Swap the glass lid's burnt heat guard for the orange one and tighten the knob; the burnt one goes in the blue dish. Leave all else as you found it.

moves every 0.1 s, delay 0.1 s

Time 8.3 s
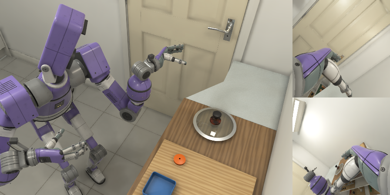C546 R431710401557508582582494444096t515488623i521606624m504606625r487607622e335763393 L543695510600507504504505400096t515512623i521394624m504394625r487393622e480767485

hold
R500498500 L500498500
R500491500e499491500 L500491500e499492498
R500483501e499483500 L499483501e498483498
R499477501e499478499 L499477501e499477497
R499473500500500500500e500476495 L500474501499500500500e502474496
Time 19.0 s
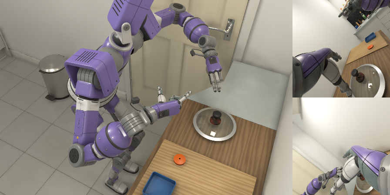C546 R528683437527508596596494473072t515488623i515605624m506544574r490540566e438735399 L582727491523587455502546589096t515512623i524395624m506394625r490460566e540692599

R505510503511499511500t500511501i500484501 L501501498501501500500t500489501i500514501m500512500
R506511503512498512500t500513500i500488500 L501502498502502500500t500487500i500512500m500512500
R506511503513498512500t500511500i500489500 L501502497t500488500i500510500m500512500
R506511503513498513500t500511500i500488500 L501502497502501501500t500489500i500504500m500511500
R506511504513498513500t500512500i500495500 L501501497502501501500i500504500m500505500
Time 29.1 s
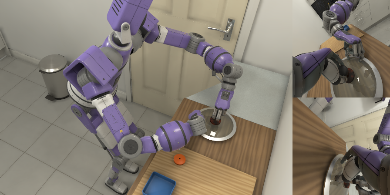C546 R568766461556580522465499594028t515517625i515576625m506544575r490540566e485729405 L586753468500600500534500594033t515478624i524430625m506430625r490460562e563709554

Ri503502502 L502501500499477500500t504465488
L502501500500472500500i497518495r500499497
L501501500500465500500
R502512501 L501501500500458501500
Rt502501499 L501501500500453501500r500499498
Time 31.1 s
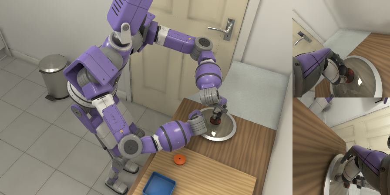C546 R568766461556580522465499594027t515517625i515576625m506544575r490540566e485729405 L587753468501600499442500419033t514478624i525430625m505430625r490457555e567696521

L500500499500485501500
hold
hold
L500501499500501502500t504471491i497517495m500516494e501495499
L500501499500503502500t502488497i499507498m500507498e501492499
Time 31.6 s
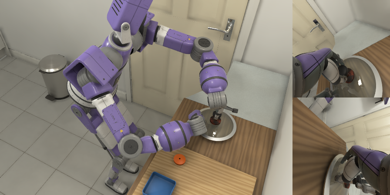C546 R568766461556580522465499593027t515517625i515576625m506544575r490540566e485729405 L587753468501600500465500406032t514477624i525430625m505430625r490457555e566693516

L500501499500506501500t500501500i500499500m500499500
Ri502503501 L500501499500510501500
Rt501500500 L500501499500518501500t499502500i500499500m500499500
L501500499501528501500t499502500i500499500m500499500
L501500500500539501500t499505500i500497500m500496500r500500501e507487522
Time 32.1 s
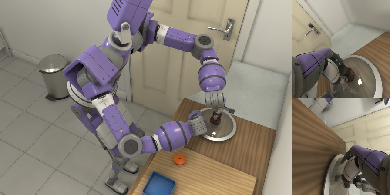C546 R568766461556580522464499593027t515517625i515576626m506544575r490540566e485729405 L587753468501600500450500413037t515479624i525427626m505427625r490457555e567690518

Rt502500500 L501501500500548500500t500506500i499494500m501492500r500502505
Ri503504500 L501501501500553500500r500503506
L501501501500553501500t501502500i499497500m501497500r500503507e506486543
L502501500500552501500m500501500r500501506
Ri502503501 L502501500500553500500m500502500e500489548
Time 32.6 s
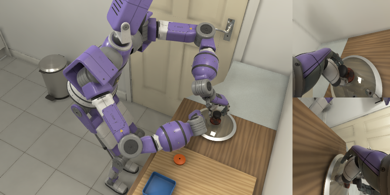C546 R568766461556580522465499594028t515517624i515577625m506544575r490540566e485729405 L586753468500600500402500482050t515485624i524421626m506419626r490460561e570683535

R502511500t501501500i501502501 L502500501499554500500
Rt501506499i501496500m500500499r500500499 L501501501499552501500r500500501e494492541
Rt501510499i501491499m500500497r500500497 L502501501500549501500
Rt501511499i501490499 L503500500500546501500e496486517
Rm500500497r500500497 L503501500499540501500
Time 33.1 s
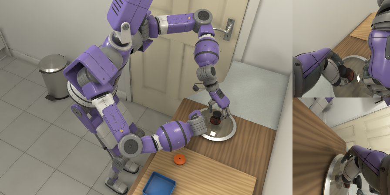C546 R568766461556580522464499593027t514518624i515577625m506544573r490540565e485728405 L586753468500600501430500571049t515485624i524421626m506421626r490460566e568678556

R502512500t502508499m500500497r500500497 L504500500499533501500
Rt503505500i502493500m500500497 L504500500499528501500
R503511500t503502500i502496500m500500497r500500497 L504500499500527500500e501511499
Rt503501500m500500497r500501498 L504501499500530500500e500529504
Rt503500500i501497500m500500499r500501500 L503502500500533501500e500538500
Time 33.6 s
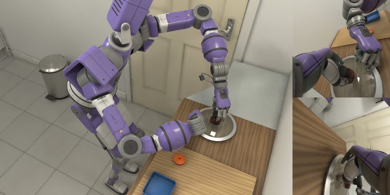C546 R568766461556580522464500593025t512520624i514576625m506544569r490540560e485729405 L586752468501600501485499599049t515485624i524421626m506421626r490460566e568675558

R503512500i501498500m500500501r500501502 L502501501499536501500
Rt503500501i501499501m500500503r500500503 L501501500500543500500
Rt503500501m500500503 L502501499500550500500
Rm500500503r500499502 L501502499500552500500
Rt503499500r500499502 L501502499500552500500
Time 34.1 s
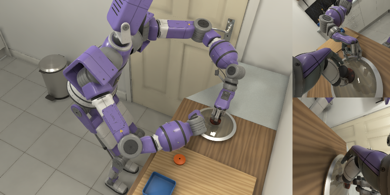C546 R568766461556580522464500593025t512520624i514576625m506544570r490541562e485729405 L587752468500600500556500583049t515485624i524421626m506421626r490460566e569690549

Rm500500502 L501501499501543500500
L502501500501528500500
Rr500500501 L503501500501516499500
Rm500500501 L502501500501508499500
L502501500
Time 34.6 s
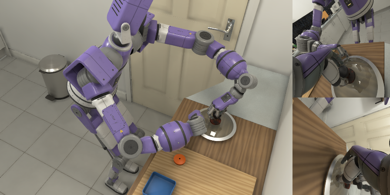C546 R568766461556580522464499593025t512519624i514576625m506543572r490540564e485729405 L586752468500600499595501532049t515485624i524421626m506421626r490460566e569693529

Ri501500501
Rt503499501
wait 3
Rr500500501 L502502500
L503503500
hold
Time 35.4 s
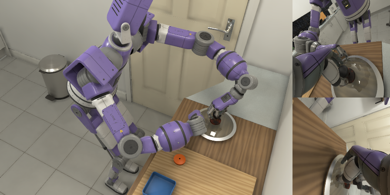C546 R568766461556580522464499593025t512520624i514575625m506543573r490540565e485729405 L586752468500600500595500530049t515485624i524421626m506421626r490460566e569692528

hold
hold
Lt500496500i500505500m500505500
Lt500495500i500506500
Li500506500m500505500
Lt500496500i500506500m500505500
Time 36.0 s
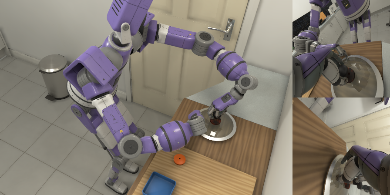C546 R568766461556580522464499593025t512520624i514575625m506543573r490540565e485729405 L587753468500600500595500530041t515482624i524426626m506425626r490460566e569693528

Lt500496500i500506500m500505500
Lt500501500i500501500m500505500
Lt500499500i500503499m500501499
L503501500t500492499i499506499m500503499r500500499
Lt501486498i499508498m500505498r500500497
Li499509498m500506498
L502501500500495500500t501487498m500507498r500500497e501496506
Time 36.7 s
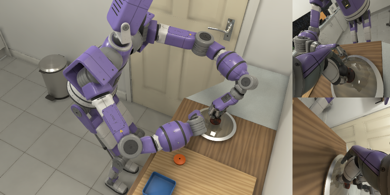C546 R568766461556580522464499593025t512520624i514575625m506543573r490540565e485729405 L587753468500600500595500530035t515479624i524429626m506429625r490460564e569693528

L502501500500480500500t501487497r500500497e504496522
L502501500500465500500t501486497i498510498m500507498
L502501500500454500500t502484497m500508498r500500497
L502501500500448501500i498511498r500499497e498495553
L502501500499446501500
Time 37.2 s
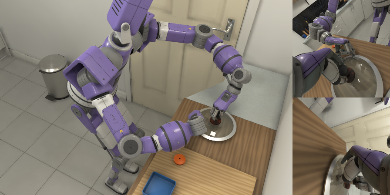C546 R568766461556580522464499593025t512519624i514576625m506543573r490540565e485729405 L587753468501600501566499575034t515479624i524429626m506430625r490460560e569692542

L502501500499449500500t502484496r500499498e496480538
L502501500499458500500
L501501500499464500500
L501501500499468500500i499510497m500506497r500499499e498481509
L501501500499469501500e500481500
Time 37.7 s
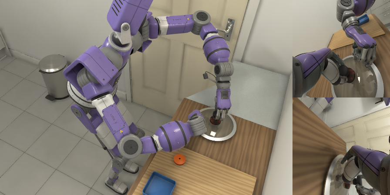C546 R568766461556580522464499593025t512519624i514576625m506543573r490540565e485729405 L587753468501600501491499600034t515480624i524430626m506431625r490459557e568683559

L500501500500470501500
L500501500500470501500
L501501499500467500500
L501501499500459500500
L501501499500451500500e505510477
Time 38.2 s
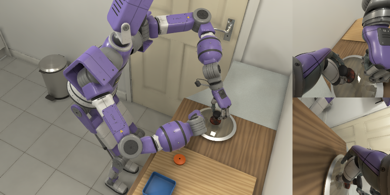C546 R568766461556580522464499593025t512519624i514576625m506543573r490540565e485729405 L587753468500600501437500578034t513479624i525430625m506430625r490458556e568679559

L501501499500446500500t505484497i498509498r500499499
L501501499500444500500
L501501499500446500500e502510453
L501501498501446500500
L501501498501445500500t506483496m500507498e496513451
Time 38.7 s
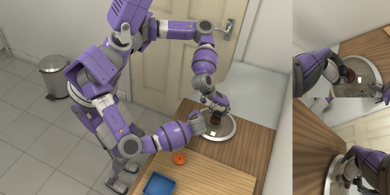C546 R568766461556580522464499593026t512519624i514576625m506543573r490540565e485729405 L587753468500600499400500491034t514479624i524430625m506430625r490457555e570685542

L500501499501445500500e495505454
L500501499501445501500e493491452
L500501498501449501500e491483456
L501501498501461501500e491484468
L501501498501475501500
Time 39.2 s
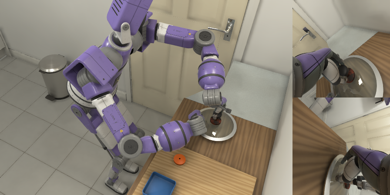C546 R568766461556580522464499593026t512519624i514576625m506543573r490540565e485729405 L587753468501600500450500413034t515479624i524429625m506430625r490457555e567684518

L501500498500488501500e497497490
L501501499500496501500
hold
R502512500
L502501500500500500500
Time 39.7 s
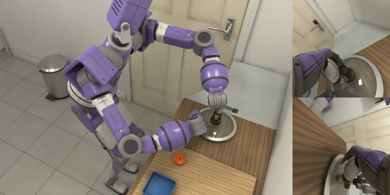C546 R568766461556580522464499593026t512518624i514576625m506543573r490540565e485729405 L587753468501600500464500407034t515479624i524429625m506430625r490457555e566682513

hold
hold
hold
L502501499500501502500t504487498i498509499m500506499
L501501498500502502500t501495499i499503499m500502499
L501501498500505501500t500501500i500499500m500499500
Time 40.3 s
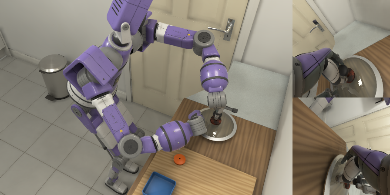C546 R568766461556580522464499593026t512518624i514576625m506543573r490540565e485729405 L587753468501600500464500407034t515479624i524429626m506430625r490457555e566682514

L501501498500509501500t500501500
L501501499500518501500t500502500i500499500m500499500
L501501499500528501500t500503500i500498500m500498500
L501502499500539501500t500505500i500494500m500495500r500501501e506487521
L501502500501549501500t500503501m500494500r500501505
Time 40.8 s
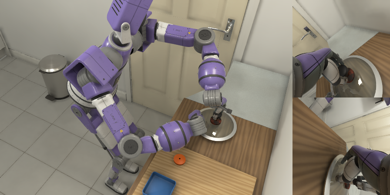C546 R568766461556580522464499593026t512518624i514576625m506543573r490540565e485729405 L587753468501600500441500420040t515481624i524426626m506427625r490457555e567680517

L501501501501553501500r500501506e506483535
L501500500500553500500r500500506
L501500500499553500500m501500500r500501505e503488544
L501502501500553501500r500501504
L501501501500554501500m500501500r500502503e498491544
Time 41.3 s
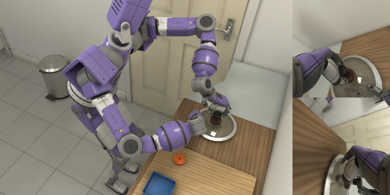C546 R568766461556580522464499593026t512518624i514576625m506543573r490540565e485729405 L587753468501600500400501501048t515484625i524421626m506421625r490458563e570672536

L501501500500553501500r500501502e496497541
Re502503503 L502501500499549501500
L503502501499545501500
L503501501499538501500
L504498499499529501500t500501500
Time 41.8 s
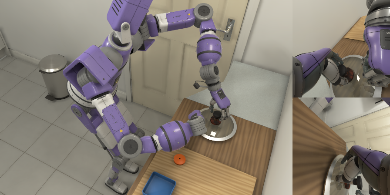C546 R568766461556580522465499594026t512518624i514576625m506543573r490540565e485729405 L586754468500600501443499582048t515484625i524421626m506422625r490460566e568669554

L503500499500522501500
R502511500 L504500499500520500500e501503499
L503501499500520500500e502524512
R502512500 L502502500500525500500e502540517
L502501500500531500500e502546509
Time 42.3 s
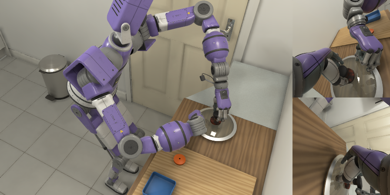C546 R568766461556580522464499593026t512518624i514576625m506543573r490540565e485729405 L587753468500600501484499599048t515485625i524421626m506422625r490460566e568668554

L502502501500535500500e501544501
L502502501500539500500
L502500500500547500500
L501501499500552501500
L501501499500554501500e501508445
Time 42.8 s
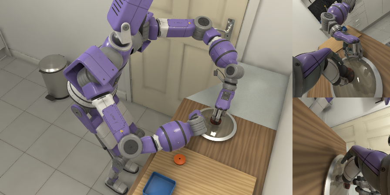C546 R568766461556580522464499593026t512518624i514576625m506543573r490540565e485729405 L587753468501600501550499587048t515485625i524421626m506422625r490460566e569687550

L501501499500547500500
L501501499500532499500
L502502500501520499500
L503501500501510499500
L502501499501504499500
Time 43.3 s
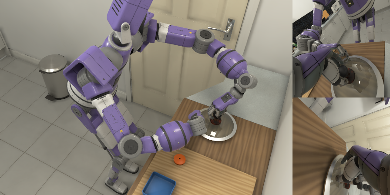C546 R568766461556580522464499593026t512518624i514576625m506543573r490540565e485729405 L587753468500600499594501533048t515485625i524421626m506422625r490460566e569691529

L502501500
L502501500501500500500
hold
hold
Lt500494500i500506500m500505500
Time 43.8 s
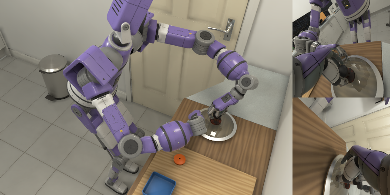C546 R568766461556580522464499593026t512519624i514576625m506543573r490540565e485729405 L587753468500600500595500530048t515485625i524421626m506422625r490460566e569690527

hold
Li500506500m500505500
Lt500500499i500506500m500505500
Li500506500m500505500
Li500501500m500505500
Lt500497499i499503499m500501499
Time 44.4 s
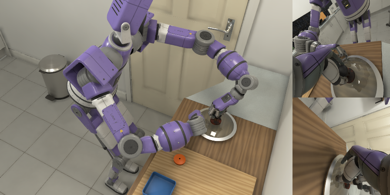C546 R568766461556580522464499593026t512519624i514576625m506543573r490540565e485729405 L587753468500600500595500530038t515482624i524429626m506429625r490460566e569690527

Lt501489499i499505499m500503499r500500498
Lt501483498i499509498m500505498r500500497
Lm500506498
L501501500500492500500t501484497i499510498m500507498r500500497
L501501500500477500500i499511498m500508498r500500497e504497526
L502501500500463500500t501484497
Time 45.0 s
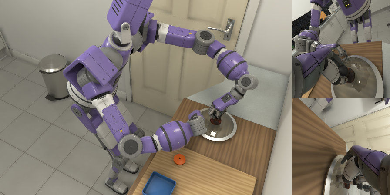C546 R568766461556580522464499593026t512519624i514576625m506543573r490540565e485729405 L587753468500600500594499534035t515480624i524430626m506430625r490460563e569690529

L502501500500452500500t502482496r500500497
L502501500499446500500t503482496m500508497e499491553
L503502500499446500500i498510497r500499497
L503501500499450500500t504482496e496476533
L502501500499462500500
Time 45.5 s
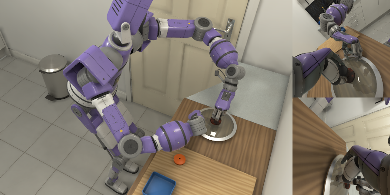C546 R568766461556580522464499593026t512518624i514576625m506543573r490540565e485729405 L587753468501600501536498593034t514480624i525431626m507430625r490460559e569686553

L502501500499468500500r500499499e498473509
L501501500499471501500
L501502500499471501500e499491503
L501502500500471501500r500499499e499509506
L501501500500470500500e499521507
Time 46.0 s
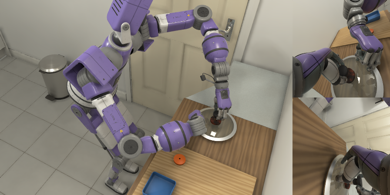C546 R568766461556580522464499593026t512518624i514576625m506543573r490540565e485729405 L587753468500600500476500597034t514480624i524431625m507431625r490458557e568675558

L501502500500469500500e499525504
L501502500500461500500
L502501500500452500500t506482497
L502501500500448500500
L501501500500445500500e505512459
